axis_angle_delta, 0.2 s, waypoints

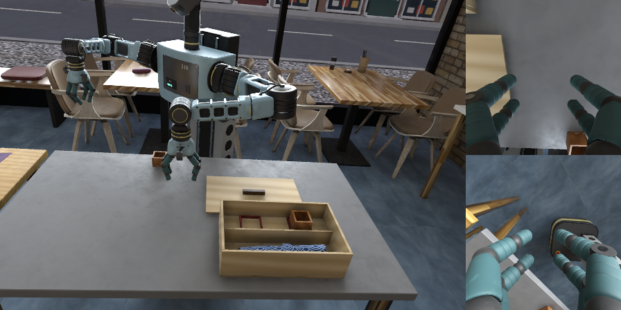R 330 -379 160, -1 0 -100, -100 -9 1, 27, tips 18 -21 131, 19 21 131, -19 21 131, -19 -21 131. L 391 283 111, -1 2 -100, 65 -76 -1, 65, tips 18 40 131, 19 -41 131, -19 -41 131, -19 41 131. Base. Camera 1020 904 704, -72 -49 -50, -60 80 8

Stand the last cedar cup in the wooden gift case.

right position: 0.0 0.0 0.0; rotation: 0.99 -0.15 0.02 0.2; gripper: 2.7; thumb: 0.0 0.0 0.0; index: 0.0 0.0 0.0; middle: 0.0 0.0 0.0; ring: 0.0 0.0 0.0
left position: -1.2 -8.6 -0.8; rotation: -1.00 -0.01 0.08 0.7; gripper: 6.6; thumb: 0.0 -0.1 0.0; index: 0.0 0.0 0.0; middle: 0.0 0.0 0.0; ring: 0.0 0.0 0.0
base: 0.0 0.0 0.0
